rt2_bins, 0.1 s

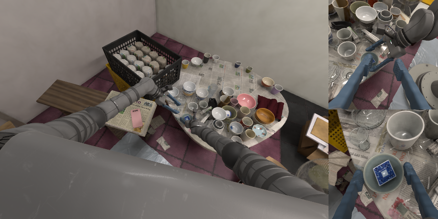R 588 -52 49, 61 22 -76, 34 -94 0, 87. L 546 39 247, 0 -74 -67, -100 0 0, 47. Camera 86 16 991, 50 12 -86, 23 -97 0

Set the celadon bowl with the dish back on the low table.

0 128 128 128 128 128 128 96 128 128 128 128 128 128 159
